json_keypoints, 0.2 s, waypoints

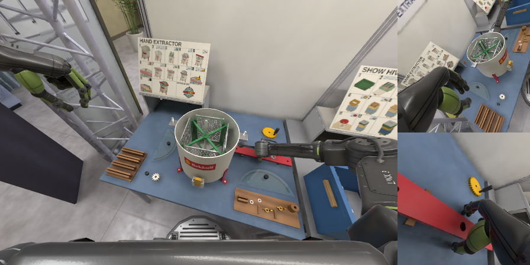R 489 -368 718, -11 -26 -96, 88 -47 3, 70, tips 15 6 125, 23 88 125, 7 93 125, -10 41 63, -22 40 57. L 358 298 1194, 0 0 -100, -64 77 1, 15, tips 15 -32 124, 23 -62 125, 6 -62 125, -10 -40 66, -22 -39 60. Base. Camera 99 0 1396, 64 0 -77, 0 -100 0
{"right": {"points": [502.5, -336.9, 833.2, 449.4, -346.9, 717.0, 528.7, -389.6, 719.4], "thumb": [15.2, 5.6, 124.6], "index": [23.4, 88.3, 125.2], "middle": [6.7, 92.9, 124.7], "ring": [-10.2, 40.9, 62.6], "little": [-22.3, 40.4, 56.6]}, "left": {"points": [358.7, 297.9, 1313.9, 347.1, 311.5, 1194.0, 369.3, 285.0, 1193.8], "thumb": [15.4, -32.2, 123.9], "index": [23.1, -61.6, 125.2], "middle": [6.2, -61.8, 125.2], "ring": [-9.8, -40.3, 65.9], "little": [-21.7, -38.6, 59.9]}, "base": [0.0, 0.0, 0.000]}

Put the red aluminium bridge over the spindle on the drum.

{"right": {"points": [509.0, -337.8, 833.1, 456.0, -348.7, 717.4, 533.0, -390.0, 719.1], "thumb": [15.1, 5.3, 124.7], "index": [23.5, 87.8, 125.3], "middle": [5.9, 87.9, 125.1], "ring": [-10.2, 40.8, 64.6], "little": [-22.2, 40.5, 57.3]}, "left": {"points": [358.9, 297.9, 1313.9, 347.4, 311.6, 1194.0, 369.6, 284.7, 1193.8], "thumb": [15.3, -31.7, 123.8], "index": [23.1, -61.7, 125.2], "middle": [6.2, -62.6, 125.3], "ring": [-9.8, -40.3, 65.7], "little": [-21.4, -38.5, 59.2]}, "base": [-0.2, 0.3, 0.000]}
